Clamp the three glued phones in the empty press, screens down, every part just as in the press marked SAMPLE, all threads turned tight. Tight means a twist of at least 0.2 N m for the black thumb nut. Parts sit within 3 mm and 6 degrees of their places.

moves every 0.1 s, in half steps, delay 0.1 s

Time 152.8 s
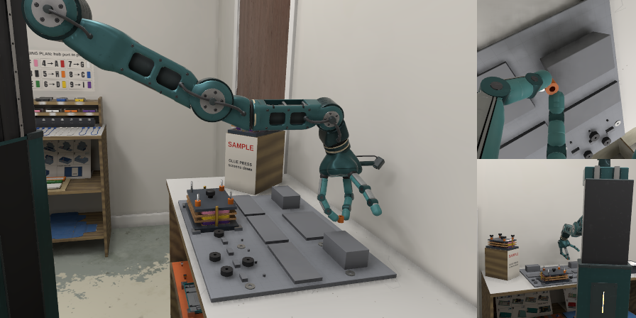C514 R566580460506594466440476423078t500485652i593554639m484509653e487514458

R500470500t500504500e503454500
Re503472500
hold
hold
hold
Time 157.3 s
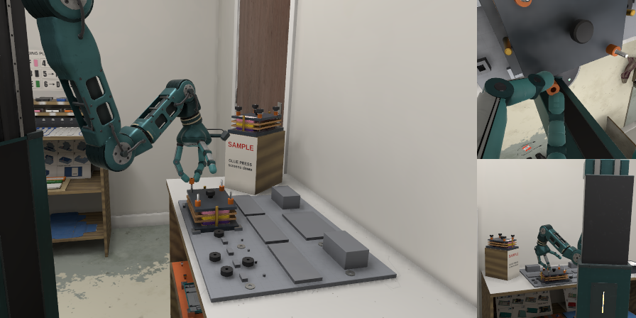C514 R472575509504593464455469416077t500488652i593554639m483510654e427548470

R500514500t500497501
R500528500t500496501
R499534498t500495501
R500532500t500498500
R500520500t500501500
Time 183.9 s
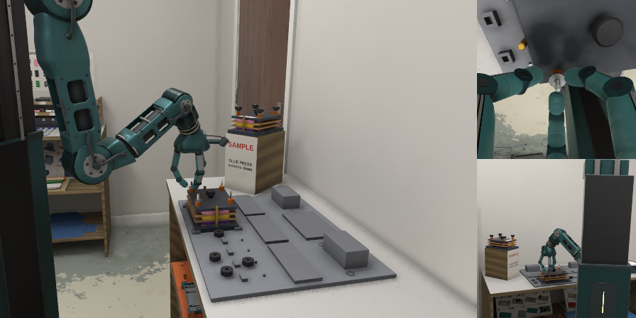C514 R470579510501600499456500410026t500473652i516509653m484509653e418552455

Rt500491501
R500496500t500486500i501500500
R503478498t500486500
R513458493500504500500
R538450480498510501500
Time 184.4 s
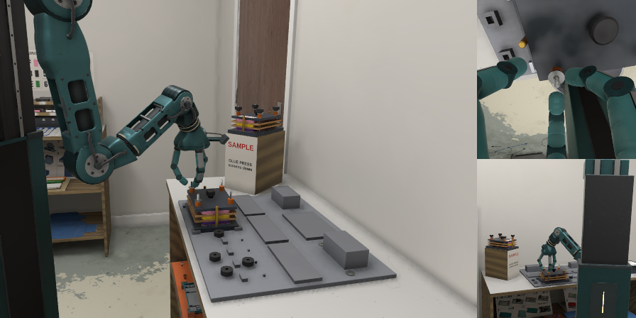C514 R471576509501600499456500410039t500454653i517510653m483510653e419551456

R563458464497516502500
R585480453496522505500
R594502449495524506500
R596512448494526505500
R596512448495526504500
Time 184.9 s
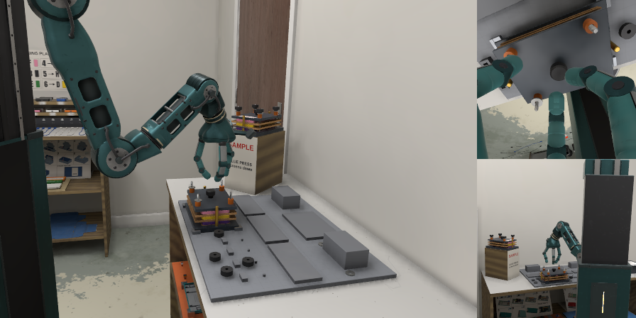C514 R490570499496600497441495419041t500452653i517510653m483510653e432549461

R595512446495526504500
R595512446495524504500
R595512446495524504500
R597512447497526502500
R596512448497526502500
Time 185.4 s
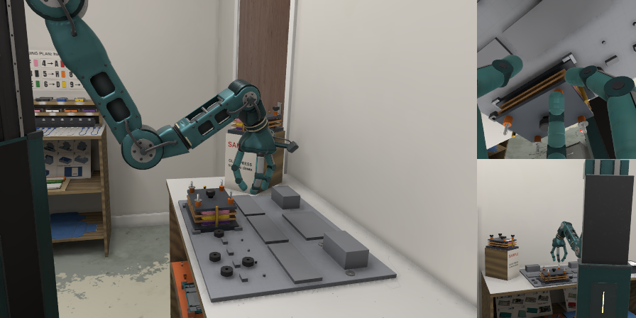C514 R515573484490599494424489436041t500452653i517510653m483510653e448543460

R596512448495524504500
R595512446494524502500
R596512448496526501500
R592512450497526502500
R586512455497522502500
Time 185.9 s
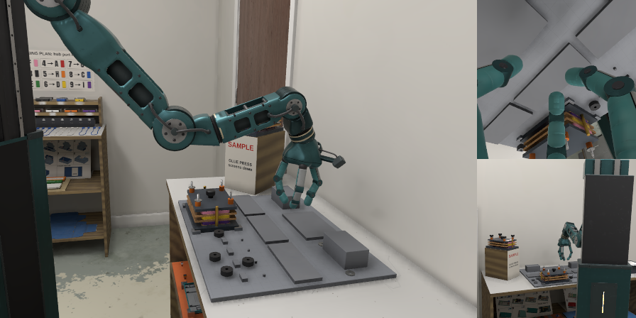C514 R540577470485599494412483455041t500452653i517510653m483510653e467531457

R563518467496516501500
R538524480497510500500
R515518494
R504506499
hold
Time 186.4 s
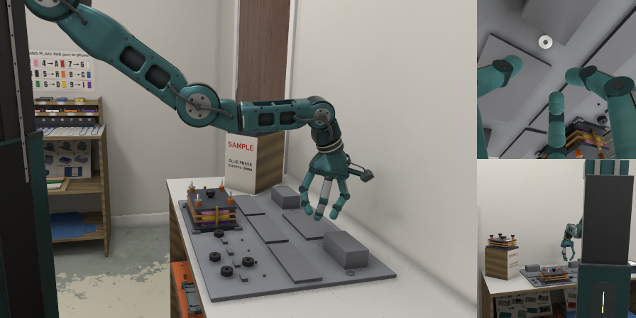C514 R551581463482598493408481465041t500452653i517510653m483510653e480518455

hold
R496522491
R492544481
R487558475
R488554477500500497500
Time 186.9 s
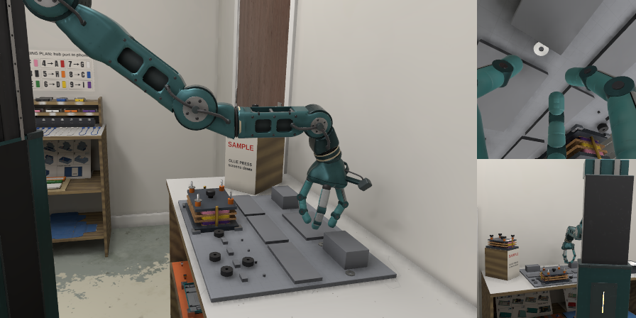C514 R550587461482598493408481465041t500452653i517510653m483510653e479519454

R491544484
R495532494
R493516497
R486506495
R480504492t500499500
